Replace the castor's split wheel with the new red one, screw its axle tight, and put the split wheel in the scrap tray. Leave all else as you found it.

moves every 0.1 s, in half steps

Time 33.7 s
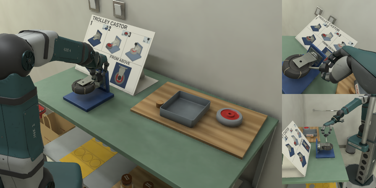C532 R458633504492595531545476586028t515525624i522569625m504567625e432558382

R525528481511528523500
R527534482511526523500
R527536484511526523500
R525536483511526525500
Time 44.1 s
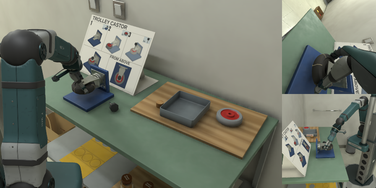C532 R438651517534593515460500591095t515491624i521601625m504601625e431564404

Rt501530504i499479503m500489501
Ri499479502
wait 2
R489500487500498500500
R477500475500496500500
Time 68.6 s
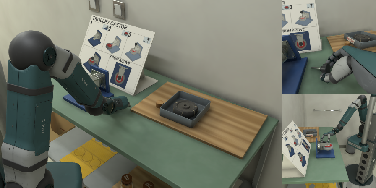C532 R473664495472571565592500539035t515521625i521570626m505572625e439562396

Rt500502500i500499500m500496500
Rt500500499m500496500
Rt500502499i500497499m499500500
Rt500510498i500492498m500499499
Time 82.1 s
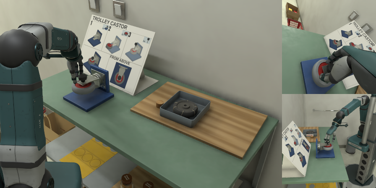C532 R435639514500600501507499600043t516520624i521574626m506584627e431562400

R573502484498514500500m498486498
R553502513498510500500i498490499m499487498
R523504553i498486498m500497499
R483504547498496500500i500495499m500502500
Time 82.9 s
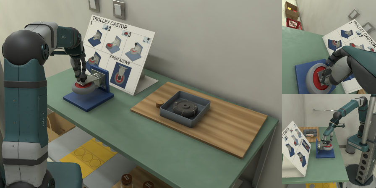C532 R433640521500600500505500600041t514517625i522573625m504573625e431565407

R482500441
R521496451502506500500t500501500
R553500487500512500500
R573504492498514500500
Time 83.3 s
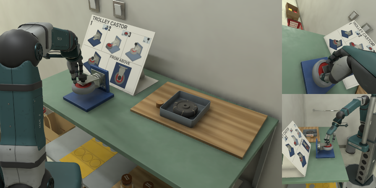C532 R435640514500600501507499600043t516521624i521574625m506584627e431562400

R573502484498514500500m498487498
R553502513498510500500i498490500m499488498
R523504553i499486500m500497500
R483504547500496500500i500495500m500501500
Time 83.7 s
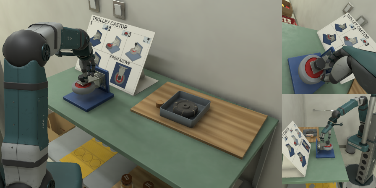C532 R445640519500600500514500599036t515520624i521573626m504570625e434564405

R451500513500490500500i500499500
R436496502502488500500i500502500m500502500
R433498510502488500500t507504500
R453500479500492500500t507508500
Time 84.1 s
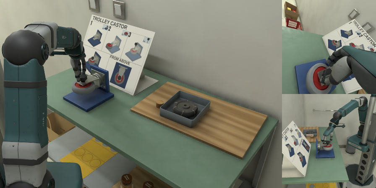C532 R433640521500600500505500600041t514517625i521573626m504573625e431565407

R483500441
R521496451500504500500t500501500
R551500487500510500500
R571504492498514500500m498491499
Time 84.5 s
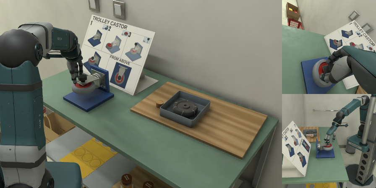C532 R435640514500600501507499600043t516521625i521573626m506584627e431562400

R575502484498516502500t499499500m498486498
R555504515i498490499m499487498
R523504553i498486499m500496499
R483502547500494500500i500495499m500502500
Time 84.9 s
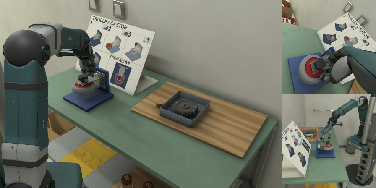C532 R445640519500600500514500599036t515520625i521573625m504570625e434564405

R451500513500490500500i500499500
R436496502502488500500i500502500
R435498508502488500500t507505500
R453500479500492500500t507508499i500501500
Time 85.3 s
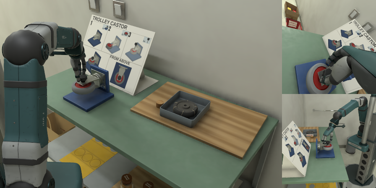C532 R433640521500600500505500600041t514517625i521573625m504573625e431565407

R482500441
R521496453502504500500t500501500
R553500487500512500500
R573504492498514502500
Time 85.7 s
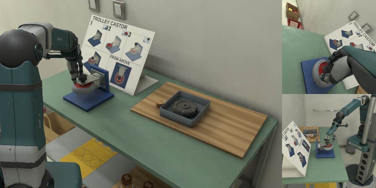C532 R435640514500600501507499600043t516521624i521574625m506584627e431562400

R573502484498514500500t499499500m498487498
R553502513498510500500i499490499m499487498
R523504553i499486499m500496500
R483504547498496500500i500495499m500501500
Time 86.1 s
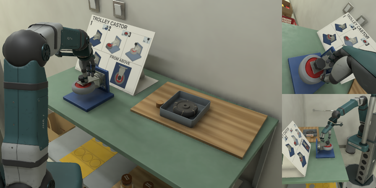C532 R445640519500600500514500599036t515520624i521573625m504570625e434564405

R451500513500490500500i500500501
R436496502502486500500
R435498510502488500500t507504500m500501500
R455500479500492500500t507508500
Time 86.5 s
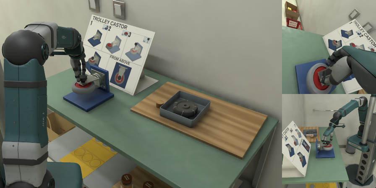C532 R433640521500600500505500600041t514517624i521573626m504573625e431565407

R483500441t503505500
R521496451502506500500t500501500i500500499
R547500491500510500500t499496500i500504499m500503500
R545504519498508500500
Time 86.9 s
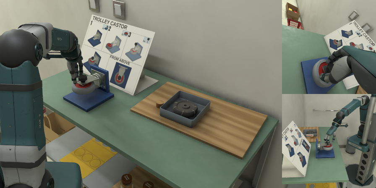C532 R435640514500600501507499600043t516520624i521573625m506583626e431562400

R527502524m498492498
R513500519m499494499
R506502508m500499500
R502500500
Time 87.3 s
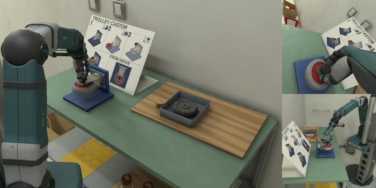C532 R438640518500600500509500600044t516517624i521577625m504575625e432564404

hold
R504500496500502500500t500503500i500496500m500497500
R526500473500506500500t500505500i500498500m500499500
R544500461500510500500t500503500i500497500m500498500
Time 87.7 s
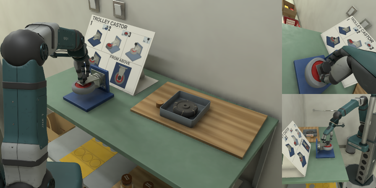C532 R441640516500600500511500599041t516519624i521577625m504574625e432563402

R538500500500508500500t500505499i499495500m500499500
R517500549500502500500t500511497i499487498m500496499
R481502545498494500500t501518496i499487498m500494499
R449502513500490500500t499496501i500501500m500500501
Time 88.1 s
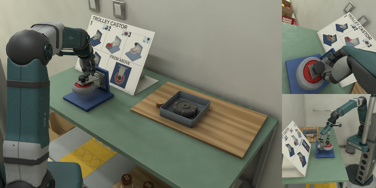C532 R444641520500600499512501599028t511527623i521568624m504571624e433565407

R434496504502488500500t504493502m500502501
R429498510502488500500t508492503
R449502481500492500500t512503501
R483502441t507504500
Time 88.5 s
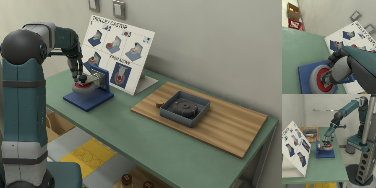C532 R431641519500600499504501600040t513518625i521573625m504573625e431564405

R523496451502506500500t503502500
R551500487500512500500
R571504492498514500500m498491498
R575502484498514500500t499501500m498486498
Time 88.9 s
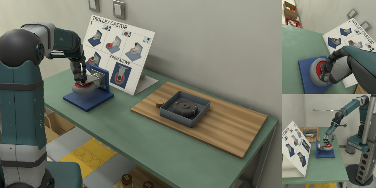C532 R437640514500600501509499600047t516520625i524579626m505584627e432562400

R561502514498512500500i498493500m498484497
R541504551498506502500i495485500m499487497
R489502543500496500500m500499500
R449500513500490500500i499499500m500504501
